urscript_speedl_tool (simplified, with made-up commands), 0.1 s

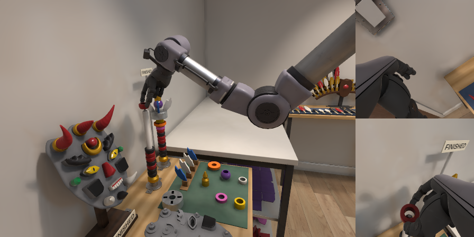R -127 150 675, -37 91 -21, -37 7 93, 20, tips 15 21 124, 22 68 125, 5 44 63, -12 43 56, -28 40 50. L -323 218 -52, 0 100 0, 94 0 -34, 96, tips 15 12 123, 26 -105 124, 5 -106 125, -16 -106 122, -40 -102 103. Base. Camera 500, -2 30 95, 100 6 0

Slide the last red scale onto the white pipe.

right: speedl(in_tool([-0.032, 0.007, 0.074, 0.00, 0.00, 0.00]), a=5)
right: rq_move(242)
right: set_thumb([0.000, 0.000, 0.000])
right: set_index([0.000, 0.000, 0.000])
right: set_middle([0.000, 0.000, 0.000])
right: set_ring([0.000, 0.000, 0.000])
right: set_little([0.000, 0.000, 0.000])
left: speedl(in_tool([0.000, 0.000, 0.000, 0.00, 0.00, 0.00]), a=5)
left: rq_move(0)
left: set_thumb([0.000, 0.000, 0.000])
left: set_index([0.000, 0.000, 0.000])
left: set_middle([0.000, 0.000, 0.000])
left: set_ring([0.000, 0.000, 0.000])
left: set_little([0.000, 0.000, 0.000])
set_base([0.000, 0.000, 0.00])
